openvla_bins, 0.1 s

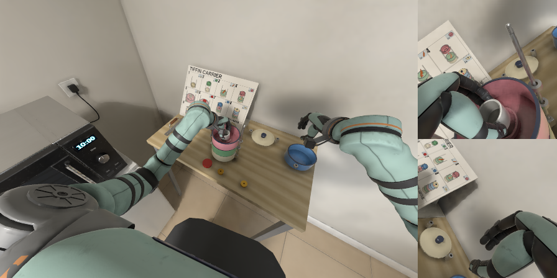R 314 -24 466, 6 39 92, 12 -92 38, 25, tips 13 20 104, 17 58 105, 4 58 106. L 75 -24 615, 26 67 69, -53 70 -48, 33, tips 12 -16 105, 18 -61 105, 3 -62 106. Base. Head 20 47. Camera 592, -1 -66 -75

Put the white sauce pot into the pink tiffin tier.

128 128 128 128 128 128 81 128 128 128 128 128 128 128 128 128 129 129 130 128 127 129 56 128 130 129 128 127 128 128 127 128 128 128 128 128 128
